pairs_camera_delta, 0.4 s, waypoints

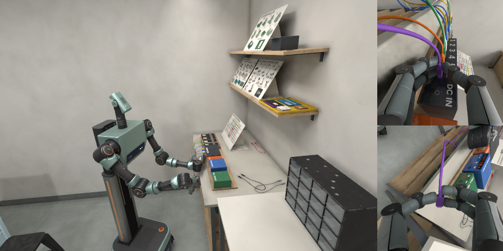R 45 409 1332, 30 40 87, 35 -89 29, 5, tips 0 -13 129, 12 8 130, -12 11 131. L 138 293 1835, 28 -20 94, 3 -98 -22, 2, tips 0 10 145, 12 -8 146, -12 -10 146. Base. Camera 1800, -8 -93 -35

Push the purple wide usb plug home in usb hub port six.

R: position x=+0 y=+0 z=+0 grip=-5 thumb thumb_x=+0 thumb_y=+11 thumb_z=-6 index index_x=+0 index_y=-8 index_z=-5 middle middle_x=+0 middle_y=-10 middle_z=-6 | L: position x=+1 y=-1 z=+0 rotation rx=+0.2 ry=+0.2 rz=+0.2 grip=-2 thumb thumb_x=+0 thumb_y=-18 thumb_z=-10 index index_x=+0 index_y=+15 index_z=-7 middle middle_x=+0 middle_y=+15 middle_z=-7 | base forward=+0 left=+0 turn_left=+0.0
